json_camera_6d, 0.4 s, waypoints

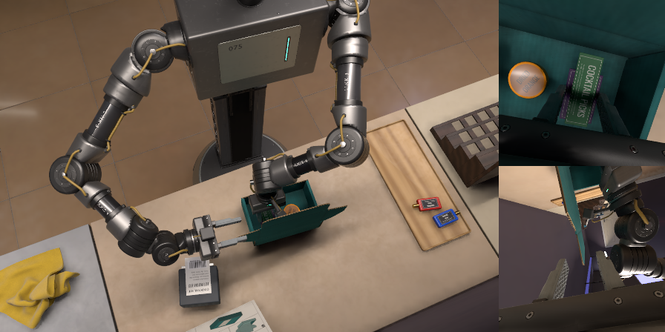R -27 176 1162, 94 -19 27, -29 -88 39, 44. L 63 167 1412, 7 60 80, -96 26 -12, 49. Base. Camera 2251, 1 -40 -92
{"right": {"position": [-0.027, 0.176, 1.162], "rotation": [-0.167, 0.445, 0.880, -0.288, -0.875, 0.388], "gripper": 0.044}, "left": {"position": [0.063, 0.167, 1.412], "rotation": [0.280, 0.756, -0.591, -0.958, 0.262, -0.119], "gripper": 0.049}, "base": [0.000, 0.000, 0.000]}

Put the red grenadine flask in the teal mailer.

{"right": {"position": [-0.027, 0.176, 1.162], "rotation": [-0.167, 0.445, 0.880, -0.288, -0.875, 0.388], "gripper": 0.044}, "left": {"position": [0.091, 0.128, 1.348], "rotation": [0.281, 0.755, -0.593, -0.958, 0.260, -0.122], "gripper": 0.052}, "base": [0.000, 0.000, 0.000]}
